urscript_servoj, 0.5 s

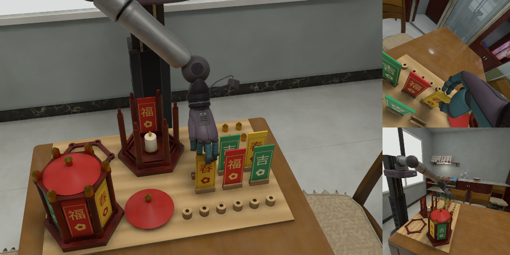R joints 29 92 56 85 45 -44 -92, 641 88 957, 0 0 -100, 100 0 0, 24, tips 15 27 124, 23 66 125, 6 66 125, -10 40 66, -21 39 60. Torso joints 956. Base. Camera 1427 -115 1756, -74 15 -65, 19 98 0
servoj([0.5027, 1.5997, 0.9788, 1.4903, 0.7782, -0.7724, -1.6099])
rq_move(192)
set_thumb([0.015, 0.027, 0.124])
set_index([0.023, 0.066, 0.125])
set_middle([0.006, 0.066, 0.125])
set_ring([-0.010, 0.040, 0.066])
set_little([-0.021, 0.039, 0.060])
set_torso([0.956])
set_base([0.000, 0.000, 0.0000])

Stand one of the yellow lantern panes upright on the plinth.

servoj([0.4998, 1.6095, 0.9736, 1.4835, 0.7627, -0.7693, -1.5987])
rq_move(193)
set_thumb([0.015, 0.028, 0.125])
set_index([0.023, 0.065, 0.124])
set_ring([-0.010, 0.041, 0.065])
set_little([-0.021, 0.039, 0.059])
